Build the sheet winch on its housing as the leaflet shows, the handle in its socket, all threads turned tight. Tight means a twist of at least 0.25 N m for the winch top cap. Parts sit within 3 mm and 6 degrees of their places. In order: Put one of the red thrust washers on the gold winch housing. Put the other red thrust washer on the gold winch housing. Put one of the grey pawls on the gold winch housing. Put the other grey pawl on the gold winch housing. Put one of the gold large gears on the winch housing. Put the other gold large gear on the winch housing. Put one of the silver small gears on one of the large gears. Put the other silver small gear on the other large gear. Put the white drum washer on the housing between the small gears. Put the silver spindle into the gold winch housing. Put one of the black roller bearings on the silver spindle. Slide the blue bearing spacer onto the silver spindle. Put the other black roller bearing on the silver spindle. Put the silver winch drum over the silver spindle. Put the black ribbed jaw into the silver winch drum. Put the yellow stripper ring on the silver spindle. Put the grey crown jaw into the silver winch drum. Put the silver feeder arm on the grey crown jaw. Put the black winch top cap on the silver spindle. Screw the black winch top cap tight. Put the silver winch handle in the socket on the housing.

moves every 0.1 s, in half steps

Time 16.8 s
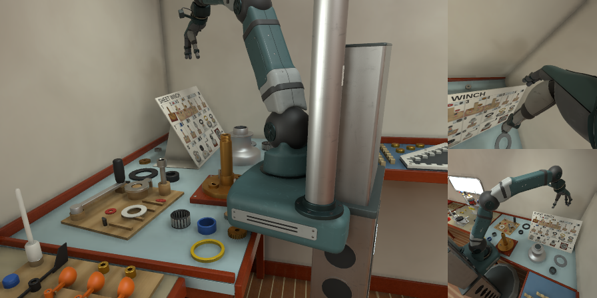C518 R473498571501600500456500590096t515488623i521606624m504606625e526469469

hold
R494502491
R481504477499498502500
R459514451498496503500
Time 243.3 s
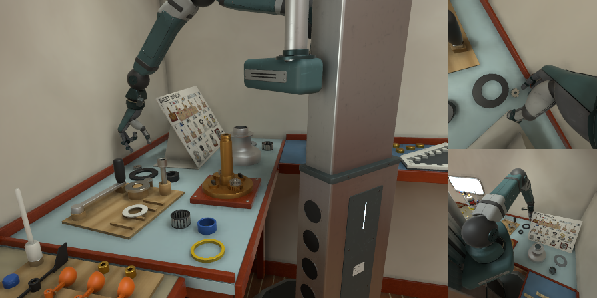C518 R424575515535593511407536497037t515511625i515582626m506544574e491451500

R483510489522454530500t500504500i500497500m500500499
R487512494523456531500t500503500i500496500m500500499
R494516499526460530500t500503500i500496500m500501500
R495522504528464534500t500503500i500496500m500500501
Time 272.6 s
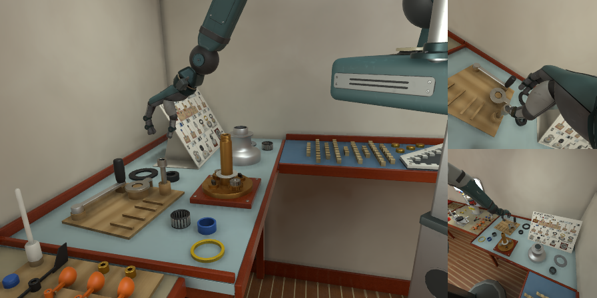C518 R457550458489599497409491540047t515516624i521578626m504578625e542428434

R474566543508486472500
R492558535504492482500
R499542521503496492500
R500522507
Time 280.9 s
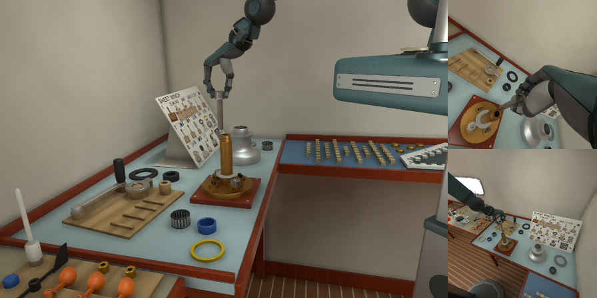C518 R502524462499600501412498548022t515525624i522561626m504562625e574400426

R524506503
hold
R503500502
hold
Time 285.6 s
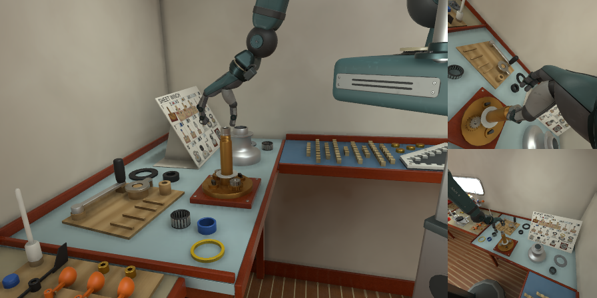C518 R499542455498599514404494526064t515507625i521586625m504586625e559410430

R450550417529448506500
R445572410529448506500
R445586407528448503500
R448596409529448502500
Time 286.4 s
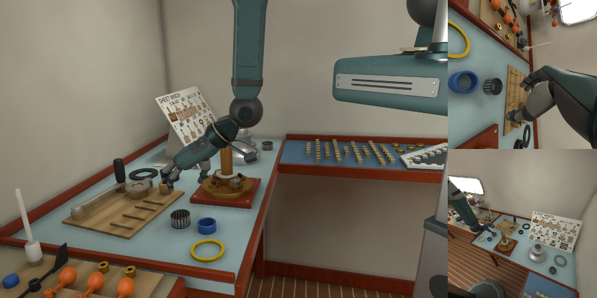C518 R478576423471585545412496452065t515507625i521586625m504586625e530443415

R484552462516476501500
R494526480509488501500
hold
hold
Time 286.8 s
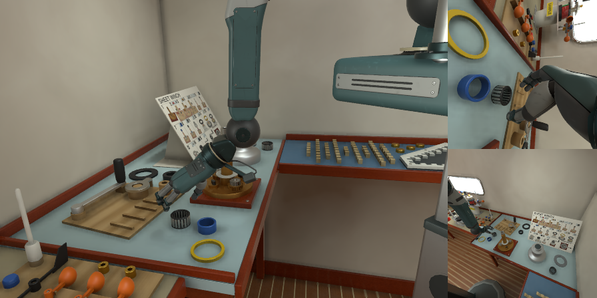C518 R476583418466581548418500442065t515507625i521586625m504586625e528451411

R499500497
R499502497
R498516499500500500500
R498532499
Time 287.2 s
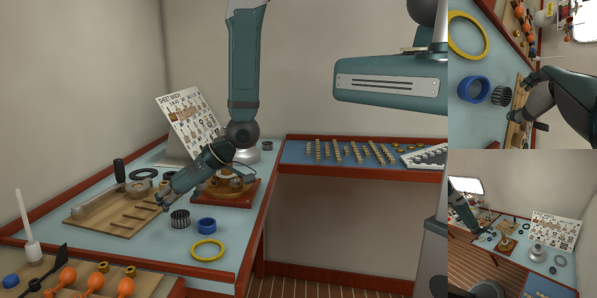C518 R475584418466581548418500442065t515507625i521586625m504586625e527452411

R498542499
R498544499
R501538498
R501528498
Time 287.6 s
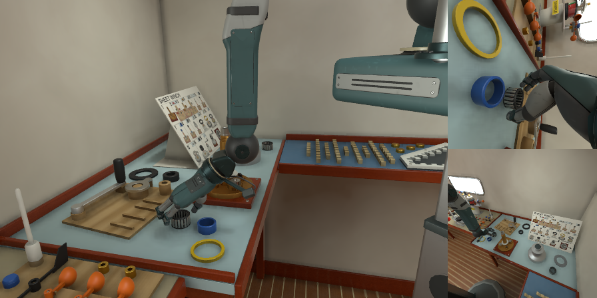C518 R475593418466581548418500442065t515507625i521586625m504586625e525460411

R500516500
hold
hold
Rt500505500i500495500m500495500
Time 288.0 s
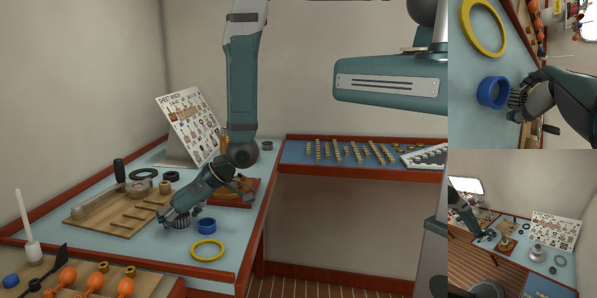C518 R475595418466581548418500442064t515507625i521586625m504586625e525462411

hold
Rt500505500i500495500m500495500
Rt500504500i500495500m500495500
Rt500504500i500495500m500495500
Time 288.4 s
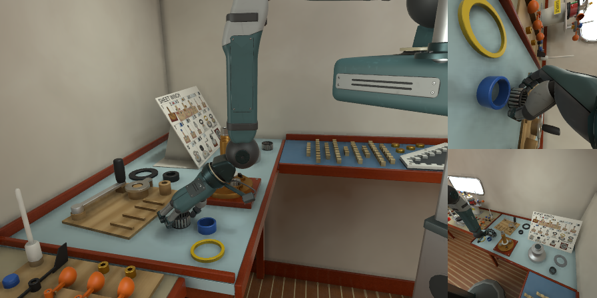C518 R475595418466581548418500442051t515513625i521579625m504579625e525462411

Ri500495500m500495500
Rt500504500i500495500m500495500
Rt500504500i500495500m500495500
Rt500499500i500501500m500495500
Rt500505499i500497499m501500500
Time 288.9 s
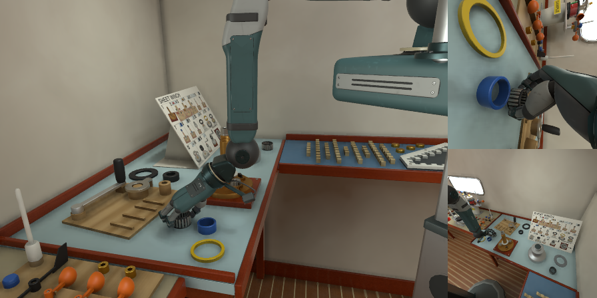C518 R475595418466581548418500442046t515514625i521575625m504574625e525462411

Rt501512498i500493499m501499499
Rt501518497i500490498m500497499
Rm500495499
Ri499488498m500494499
Rt501516497
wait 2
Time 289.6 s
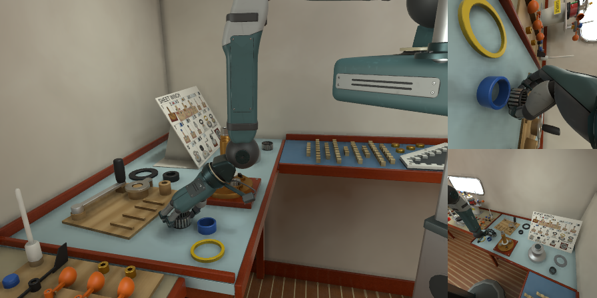C518 R475595418466581548418500442043t515517624i521574625m504574625e525462411

R500484500
R502468501
R505450508500502500500
R509440515500504500500
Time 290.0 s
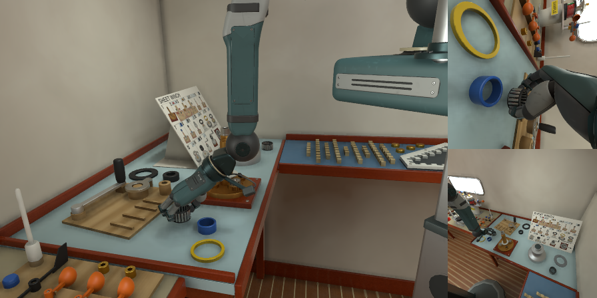C518 R476589418466581548418500443043t515517624i521574625m504574625e526457411

R519424530500508500500
R530410547500510500500
R538398561501514498500
R542392568501516498500
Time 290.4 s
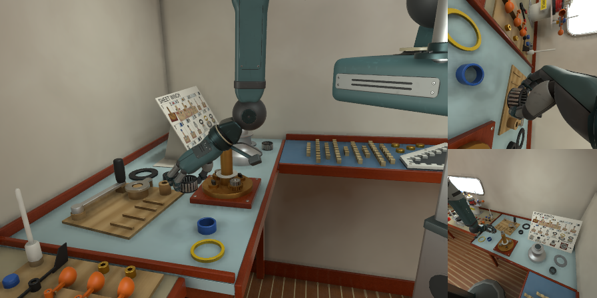C518 R481571426470581550414500448043t515517624i521574625m504574625e533439416

R545392572501518498500
R547392576500520500500
R550400583500522500500
R555408590500524500500
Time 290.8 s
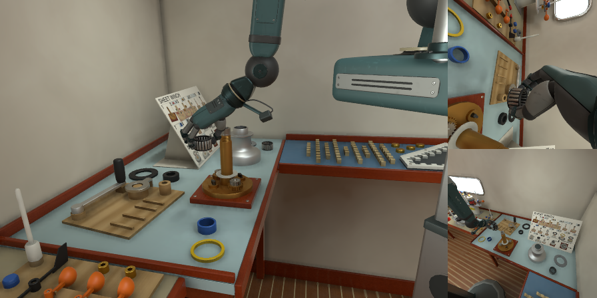C518 R491549441477581553408500460043t515517624i521574625m504574625e548418423

R559434595501524498500
R559460595503524499500
R545488572502520501500
R528504546502512501500
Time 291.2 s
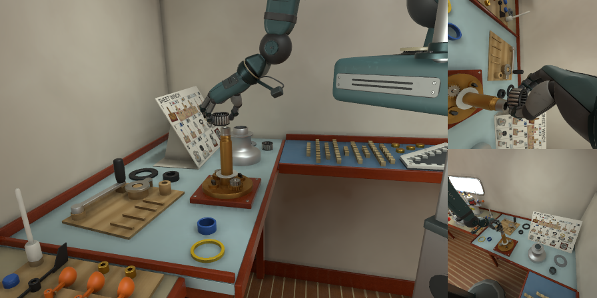C518 R502540458485581557403500475043t515517624i521574625m504574625e559410429

R514510523500506500500
hold
hold
hold
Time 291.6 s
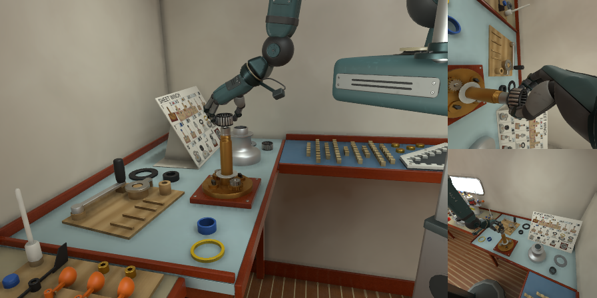C518 R504541460487581557402500478043t515517624i521574625m504574625e559411431

R502512504501500498500
R502528504
R502542501
R502546501
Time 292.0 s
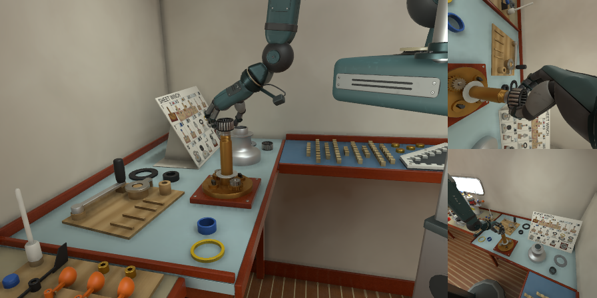C518 R504546461487581557403501478043t515517624i521574625m504574625e555415433

R500540500
R500530500
R501520498
R501512498
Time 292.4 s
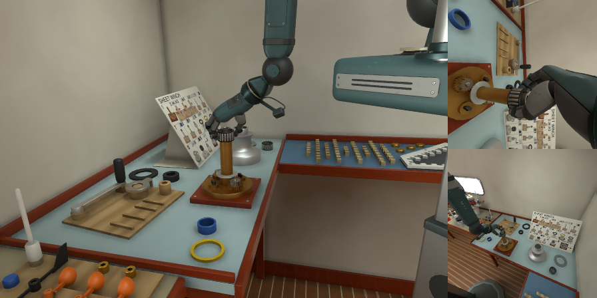C518 R504553461487581557402501478043t515517624i521574625m504574625e550421435

hold
R500502500
hold
hold
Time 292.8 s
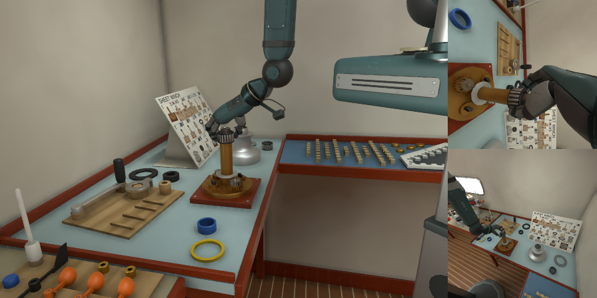C518 R504554461487581557403501478043t516517624i521574625m504574625e549422435

R502514501
R502532501
R500548500
R500560500
